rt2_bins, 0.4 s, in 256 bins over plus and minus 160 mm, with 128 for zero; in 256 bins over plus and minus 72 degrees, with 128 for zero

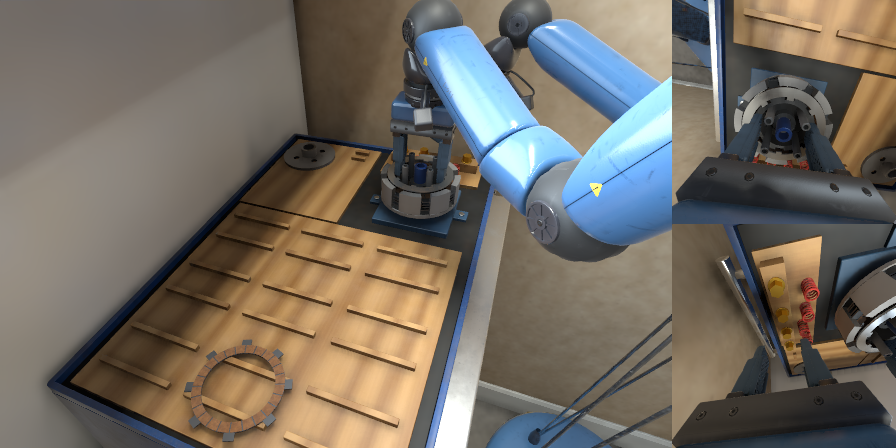R 518 -200 87, 48 13 -87, -25 97 0, 46. L 480 -54 85, 0 1 -100, 97 24 0, 60. Base. Camera 208 501 476, 49 -59 -64, -80 -60 -6

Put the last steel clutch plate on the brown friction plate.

0 128 128 128 128 128 128 131 128 128 125 128 128 128 106 128 128 128
